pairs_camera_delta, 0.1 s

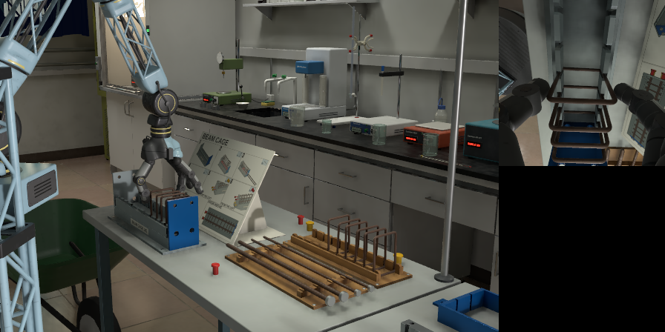R -259 82 1834, -2 96 27, 83 -13 54, 78, tips 0 -51 176, 30 111 167, 0 50 178, -30 110 167. Base. Camera 621, 0 -97 -23

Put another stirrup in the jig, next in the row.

position x=+1 y=-6 z=-2 rotation rx=+0.0 ry=+0.0 rz=+0.1 grip=+2 thumb thumb_x=+0 thumb_y=-1 thumb_z=+0 index index_x=+0 index_y=-1 index_z=+0 middle middle_x=+0 middle_y=+1 middle_z=+0 ring ring_x=+0 ring_y=-1 ring_z=+1
